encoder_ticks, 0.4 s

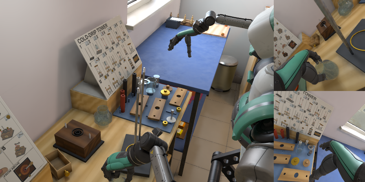R joints 84 106 -74 113 87 -55 28, 430 -476 1040, 5 16 -99, 97 -25 1, 96, tips 15 -12 123, 21 106 124, 4 106 125, -13 107 122, -28 104 102. L joints 55 71 -74 132 29 -72 67, 423 233 863, 0 13 -99, -100 0 0, 40, tips 15 -18 124, 24 -74 125, 6 -73 125, -10 -40 60, -21 -40 54. Torso joints 269. Base. Camera 186 704 1565, 31 -78 -55, -92 -40 4
3002,3259,1208,3339,3042,1422,2365,96,15,-12,123,21,106,124,4,106,125,-13,107,122,-28,104,102,2678,2861,1210,3548,2377,1233,2806,40,15,-18,124,24,-74,125,6,-73,125,-10,-40,60,-21,-40,54,269,0,0,2048

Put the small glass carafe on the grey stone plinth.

3001,3259,1207,3339,3042,1424,2365,96,15,-12,123,21,106,124,4,106,125,-13,107,122,-28,104,102,2713,2867,1217,3563,2417,1210,2793,26,16,-36,121,23,-65,124,6,-65,123,-10,-41,57,-21,-41,52,269,0,0,2048
